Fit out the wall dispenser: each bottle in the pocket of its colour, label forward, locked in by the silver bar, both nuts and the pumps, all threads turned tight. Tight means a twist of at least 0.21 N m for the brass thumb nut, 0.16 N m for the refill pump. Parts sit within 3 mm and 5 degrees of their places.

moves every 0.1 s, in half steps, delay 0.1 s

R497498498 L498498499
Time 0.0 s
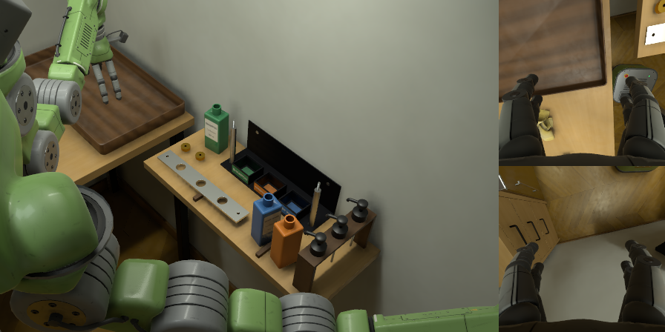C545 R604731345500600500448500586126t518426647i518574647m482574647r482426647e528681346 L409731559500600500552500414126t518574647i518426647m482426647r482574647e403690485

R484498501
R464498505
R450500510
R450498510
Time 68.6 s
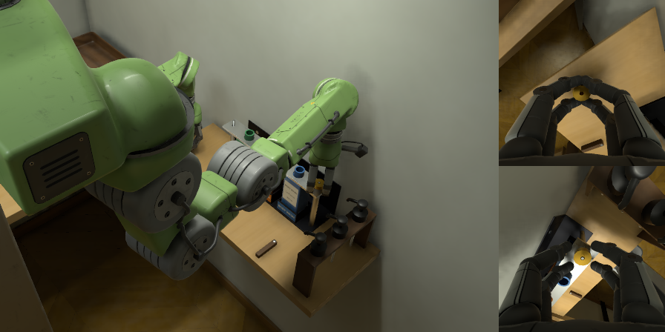C545 R553732471500600500481500402028t518478647i518522647m482522647r482479647e505666410 L468764538500600500599500517000t519505645i518494645m482494645r482505645e426685474

R499500496 L528428486500400500500
L531438486500394500500
L531448486498392501500
L532454488497392500500
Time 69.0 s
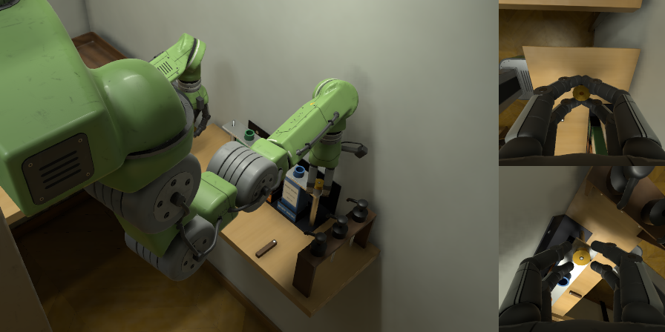C545 R553733471500600500481500402028t518478647i518522647m482522647r482479647e505666410 L474749535501600501566499575000t519505646i518494646m482494645r482505645e428683472

L529458488499392498500
L529458488500392500500
L528460486500392500500
L529462485500392500500
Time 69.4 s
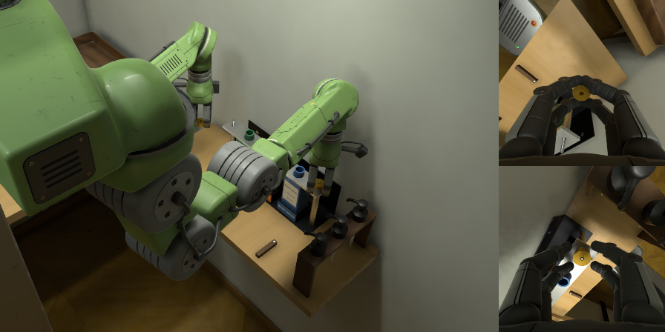C545 R553733471500600500481500402028t518478647i518522647m482522647r482479647e505666410 L480740533500600501491499600000t519505646i518494646m482494645r482505645e431682473

L531466486499392498500
L532466488499392498500
L529468488500392500500
R499498498 L528470486500392500500
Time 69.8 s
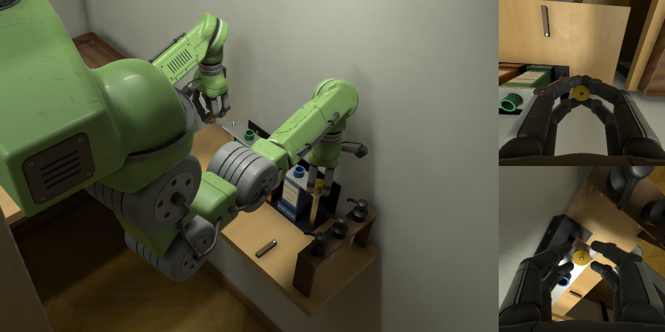C545 R553733471501600500481500402028t518478647i518522647m482522647r482479647e505666409 L487733531501600501422500563000t519505646i518494646m482494645r482505645e435682473

L528472486499392498500
L528472486499392498500
L528474486499392498500
L529476488500392500500
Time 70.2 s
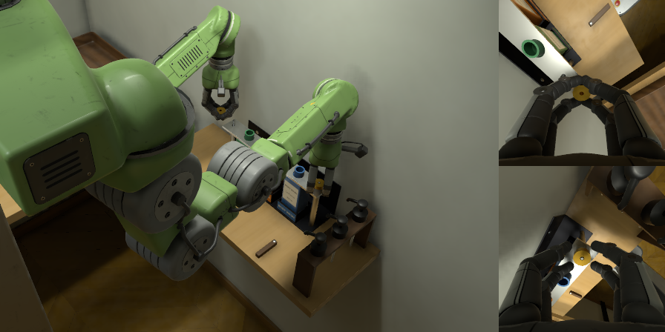C545 R553732471501600500481500402028t518478647i518522647m482522647r482479647e505666410 L494727528500600500401500488000t519505646i518494646m482494645r482505645e440681475

L529480488500396500500
L526486488500402500500e520492504
L518498490499426498500
L510506494500454497500
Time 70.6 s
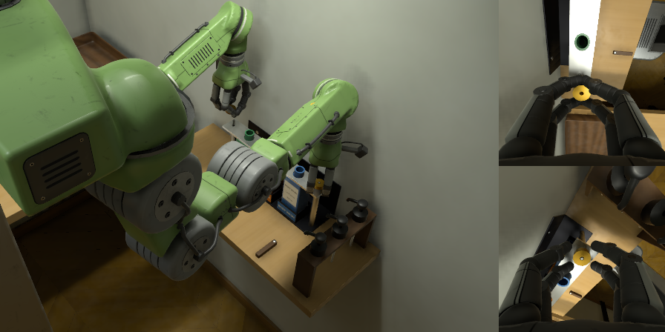C545 R553733471500600500481500402028t518478647i518522647m482522647r482479647e505666410 L500723526500600500438500422000t519505646i518494646m482494645r482505645e444681475

L502514496502478499500
L500516497
L499510498
L499502498500500500500
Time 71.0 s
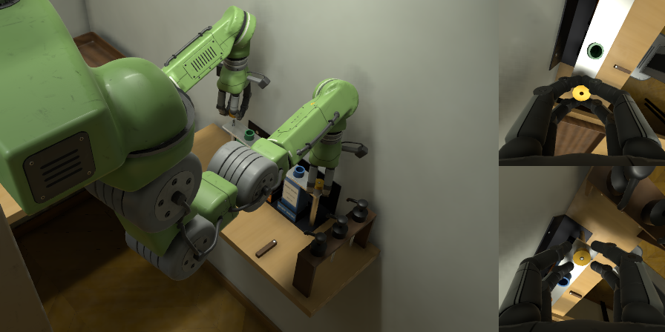C545 R553732471501600500481500402028t518478647i518522647m482522647r482479647e505666409 L502726525500600501456501410000t519505646i518494646m482494645r482505645e445682475

hold
hold
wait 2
L496498498
hold
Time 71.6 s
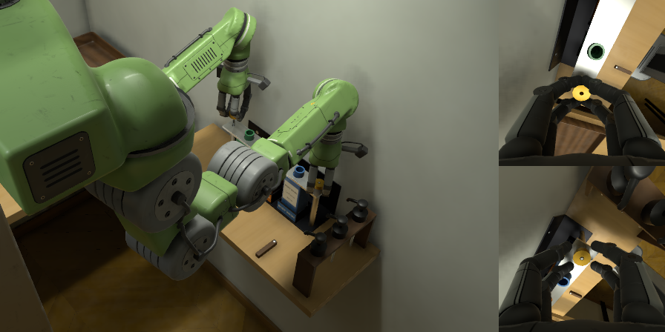C545 R553733471500600500481500402028t518478647i518522647m482522647r482479647e505666409 L502727525500600500456501410000t519505646i518494646m482494645r482505645e445682475

hold
L497496497
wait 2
L499502498500498500500
L502506499
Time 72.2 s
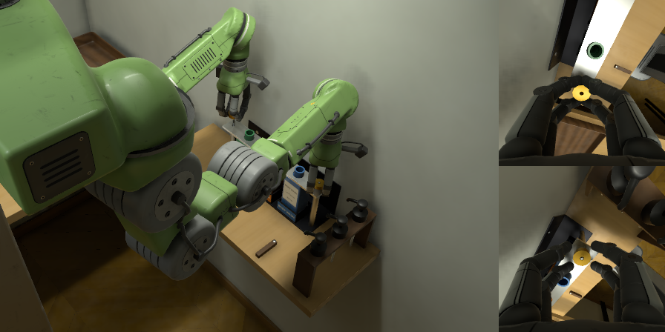C545 R553733471500600500481500402028t518478647i518522647m482522647r482479647e505666409 L501727525500600500456501410000t519505646i518494646m482494645r482505645e445682475

L502510499
L499514498
L497516497
L497516497
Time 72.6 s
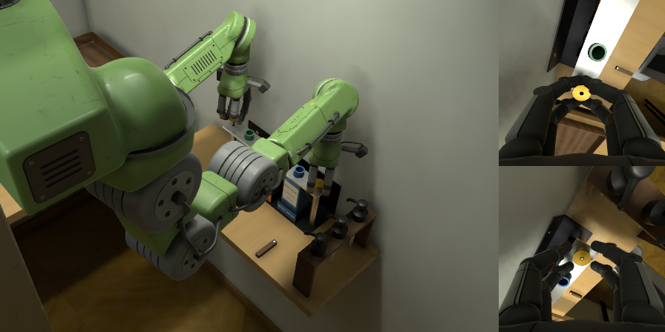C545 R553733471500600500481500402028t518478647i518522647m482522647r482479647e505666409 L502729525500600500457500410000t519505646i518494646m482494645r482505645e445683475

L497516497
L499514498
L499508498
Lm500514493
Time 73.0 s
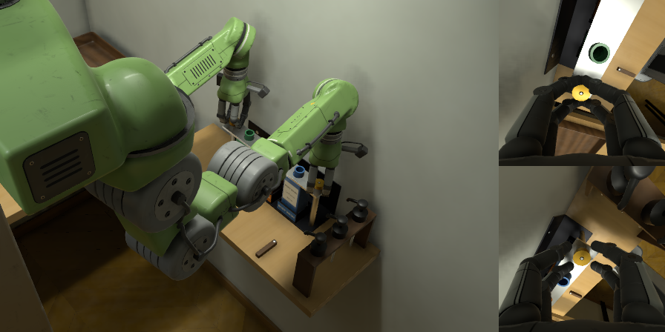C545 R553732471501600500481500402028t518478647i518522647m482522647r482479647e505666409 L502733525500600500457500410000t519505645i518494646m482497644r482503644e444684475

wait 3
Rt500503500i500497500m500497500r500503500 Lt499487493i500520488m500518490r500481489
Rt500505500i500494500m500495500r500505500 Lt499478485i500533476m500531478r500468477
Rt500505500m500495500r500505500 Lt499472480i500540467m500538469r500462469
Rt500505500i500494500m500494500r500505500 Lr500461468
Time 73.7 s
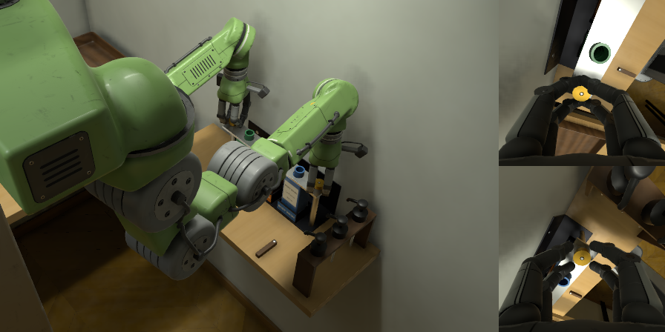C545 R553733471500600500481500402021t518482647i518518647m482519647r482482647e505666410 L502733525500600500457500410000t519502644i518496645m482497644r482503644e444685475

Rt500505500i500494500m500494500r500505500
Rt500505500i500494500m500494500r500505500
Rt500505500i500494500m500494500r500505500
Rt500505500i500494500m500494500r500506500
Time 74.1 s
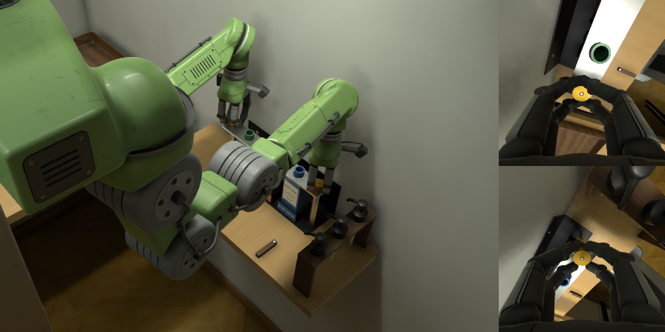C545 R553733471500600500481500402009t518487647i518512647m482512647r482487647e505666410 L502733525500600500457500410000t519502644i518496645m482498643r482503644e444685475

Rt500505500i500499499m500494500r500506500
Rt500505500m500494500r500506500
Rt500506497i500489495m500491496r500509496
Rt500517490i500470484m500474484r500525485
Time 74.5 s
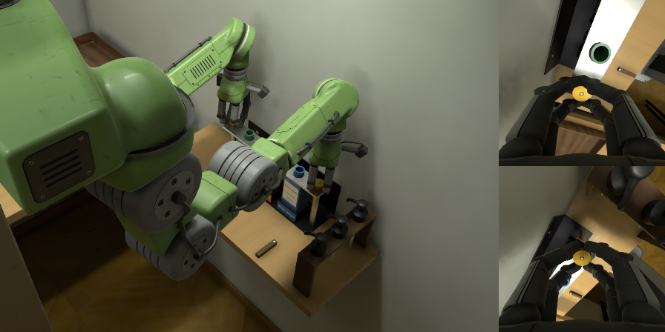C545 R553732471501600500481500402004t519491647i518511647m482508648r482492647e505666409 L502733525500600500457500410000t519502644i518496645m482498643r482503644e444685475

Rt500524485i500461476m500466476r500533477
Rt500523485i500465476m500465475r500533476 L497498497500502500500
R499496498500504500500i500468478m500466476r500532478 L497498497500504500500
R499496498500506500500t499522486i500470479r500532478 L497498497500506500500
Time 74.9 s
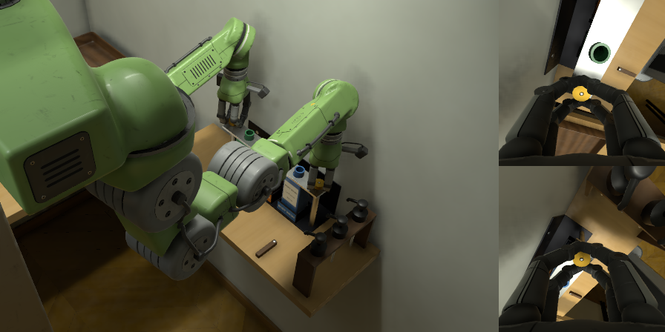C545 R553733471500600500480500402000t519495645i518502644m482505646r482496645e505666409 L502733525500600500456500410000t519502644i518496645m482498643r482503644e444685475

R499496498500510500500t499521488i500471481m500468478r500530480 L497498497500510500500
R499496498500522500500 L497498497500522500500
R499496498500536500500i500472481 L497498497500538500500
R499496498500568500500t499524485i500468477m500464474r500534476 L497500497500570500500
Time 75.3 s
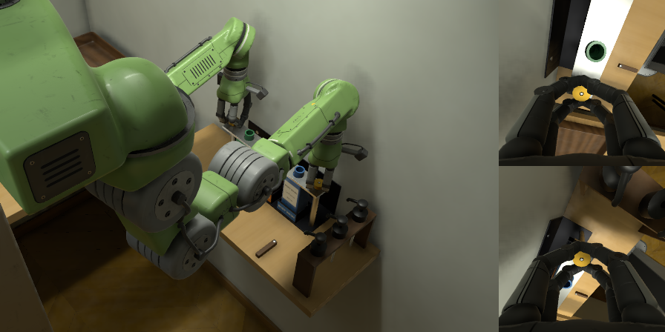C545 R553733471500600500468500405000t519494645i518502644m482505646r482496645e505666410 L502733525500600500445500417000t519502644i518495645m482498643r482504644e444684475

R499496498502598499500t499527482i500464472m500460469r500537471 L497500497500602500500t499473480i500541466
R499496498502612499500t499530479i500462468m500457464r500540467 L496500495501616502500r500460467
R499496498500614500500 L496498495501620502500
R499496498500616500500 L497500497500620500500
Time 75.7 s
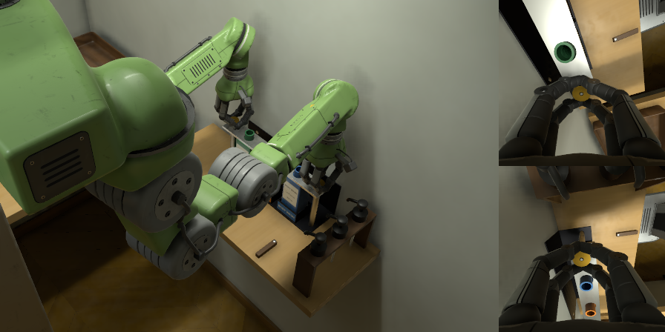C545 R553733471500600500414500449000t519494645i518502644m482505646r482496645e505669409 L502733525500600501403500475000t519501644i518495645m482498643r482504644e444683474

R499496498500616500500 L497500497500620500500
R499496498500614500500i500461468 L495498497501620502500
R499496498500614500500 L497500497501620502500
R500496497500614500500t499531478 L497500497500620500500
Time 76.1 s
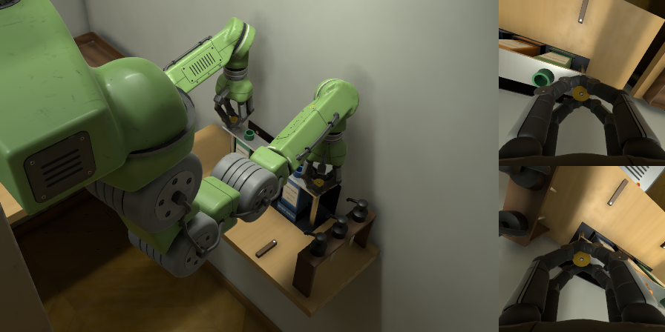C545 R553733471500600500405500531000t519494645i518501644m482505646r482496645e505673410 L502733526500600500419500559000t519501644i518495646m482498643r482504645e444681474

R500496497500616500500r500540467 L496498498500620500500
R500496497500616500500e504504505 L496500498500620500500e501480502
R499496496500616500500 L496500498501620502500
R499496496502614499500 L496500498503618500500
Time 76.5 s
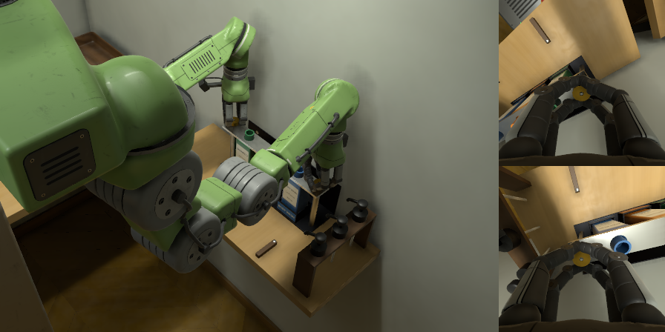C545 R553733471499600500462500592000t519494646i518501644m482505646r482496645e505676410 L502733526500600500495500600000t519501643i518494646m482498643r482504645e444678474

R499496496500614500500 L496500498502618499500i500543464
R497496497500616500500 L496500498500620500500t499476482
R497496497500616500500 L496500498501620502500
R497496497500614500500 L496500498501620502500
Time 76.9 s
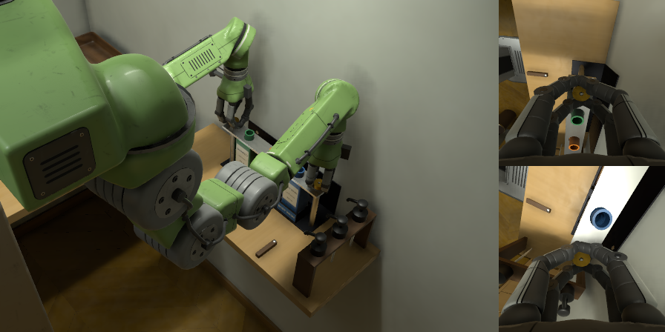C545 R553733471500600500544500590000t519494646i518501643m482505646r482496644e505678410 L502733525500600500574500567000t520499642i518493646m482498643r482504645e443675474

R497496497500606500500 L496500498500610500500
R497496497500568500500 L496500498500570500500
L496500498502526499500t498476483r500458465
R497496497500504500500t499530480i500464472m500459468r500538471
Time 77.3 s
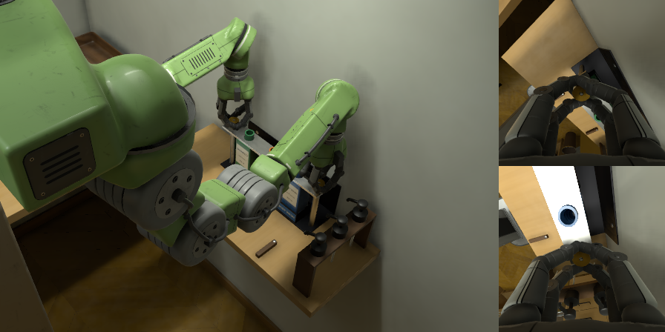C545 R553733471500600500588500548000t519493646i518501644m482505646r482496645e506681410 L502733525500600500600500509000t520499642i518492647m482498643r482506646e443673474

Rt499525485i500471479m500466476r500531478 L497498500500500500500i500545462
Ri500470479m500465476
Rt499528482i500467475m500462471r500535474
R497496497500498500500t499528481i500466473m500460469r500536472 L496498498500498500500i500545463m500536470r500458465
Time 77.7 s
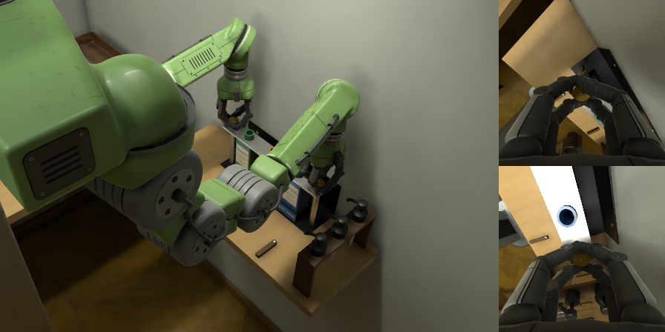C545 R553733471500600500588500547000t519493646i518501643m482506646r482496645e506681410 L502733525500600500600500509000t519499642i518492647m482499643r482506646e443673474

R497496497500492500500t499520487i500476483m500470479r500527481 L496500498500492500500t499485490i500535475m500526481r500468477
R497496497500480500500t499504496i500497497m500492494r500506496 L497500500500478500500t499503500i500512492m500504497r500491493
R497496497500446500500t499492500i500514502m500509500r500489501 L496498498500442500500t499516504i500494499m500487503r500509500
R497496497500410500500t499489501i500516503m500511501r500488502 L497498500502406499500t499517504i500490500m500485503r500512501
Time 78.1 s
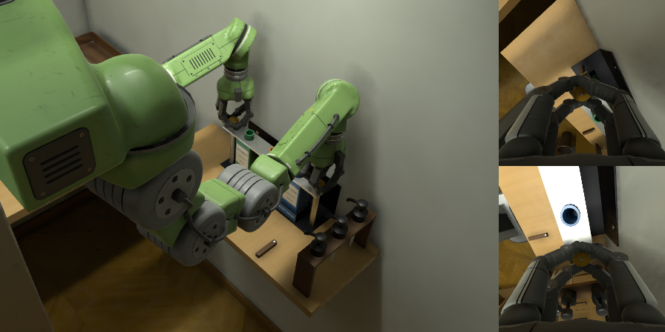C545 R553733471499600500582501557000t519494644i518502643m482506645r482495645e506680410 L502733525500600500598500521000t519501642i518494646m482498643r482504644e443673474

R497496497502394499500t499488503i500517504r500488502 L497498500502390499500t499516504i500487502m500484504r500514503
R497498497502392499500 L499498498500388500500i500489502m500487503r500511502
R499498498500392500500t500499501i500503501r500497501 L499498498500388500500t500502501i500496501m500495501r500505501
R499500498500392500500i500499500 L500498497500388500500i500499500m500499500r500501500
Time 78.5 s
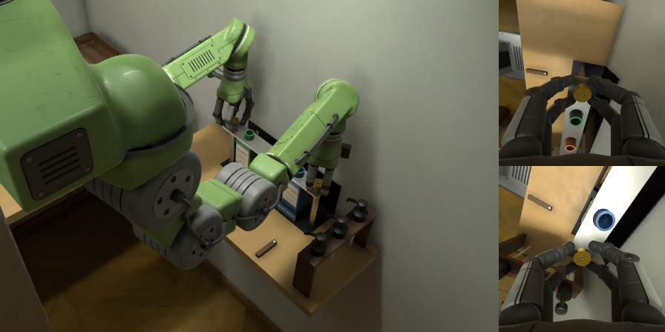C545 R553733471500600500519500598021t518482647i518519647m482516646r482483646e505679410 L502733526500600500553500585020t518518646i518482647m482482647r482518647e443676474

R499500498500394500500 L500498497500388500500i500501500m500502500r500499500
R499498498500394500500 L499498498500386500500r500498500
R499498498500392500500 L499496498502386499500i500501500
R497500497500392500500 L497496497502388499500
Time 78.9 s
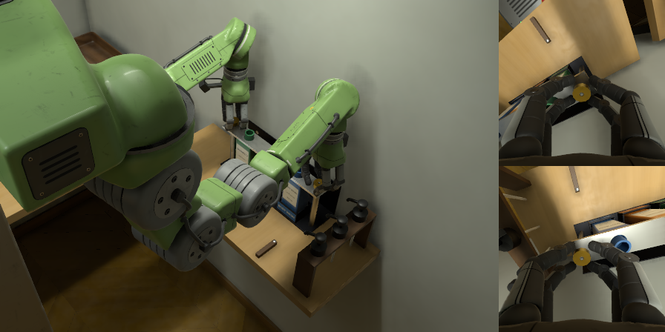C545 R553733471500600500443500582019t518483647i518517647m482516647r482483647e505677410 L502733526500600500472500596019t519517647i518482647m482483647r482518647e444679474

R497498497500392500500e503482503 L497498497500388500500
R497498497502392499500 L499498498499388498500
R499498498502394499500 L499496498499386498500
R499500498500394500500 L497496497500386500500
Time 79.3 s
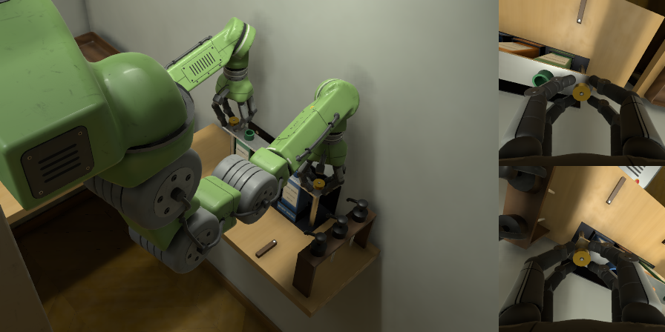C545 R553733471500600500401500516018t518483647i518517647m482516647r482483647e505674410 L502733525500600500410500543018t519517647i518483647m482483647r482517647e444681474

R499498498500392500500 L497496497500388500500
R499498498500392500500 L499498498500388500500
R497500497500392500500e501482502 L499498498500386500500
R499498498502392499500 L499498498500388500500
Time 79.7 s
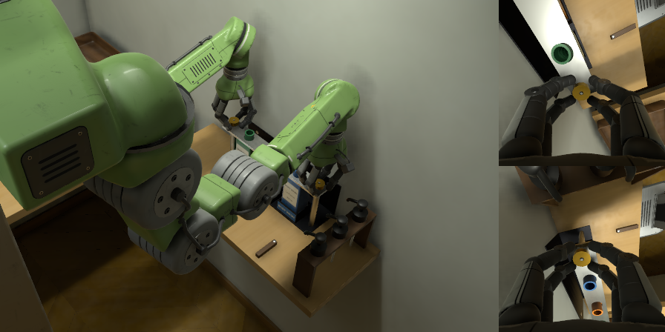C545 R553733471499600500420499441018t518483647i518517647m482516647r482483647e505671410 L502733525500600500408500462018t519517647i518483647m482483647r482517647e444683475

R497498497502392499500 L499498498502388499500
R499498498500400500500 L497498497502394499500
R497498497500438500500 L497498497500434500500
R499498498500478500500 L499498498500476500500
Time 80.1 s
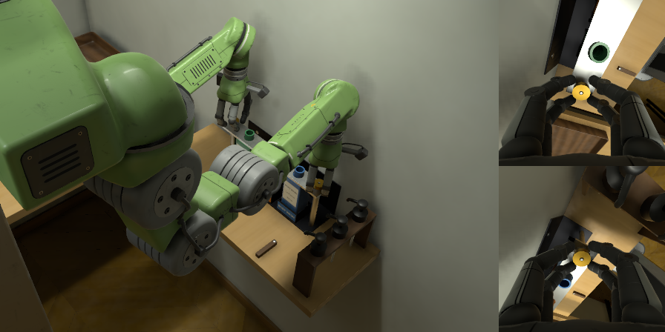C545 R553733471500600500481500402018t518483647i518517647m482516647r482483647e505668410 L502733525500600501461501408018t519517647i518483647m482483647r482517647e444684475

hold
R499498498
hold
hold
R497498497
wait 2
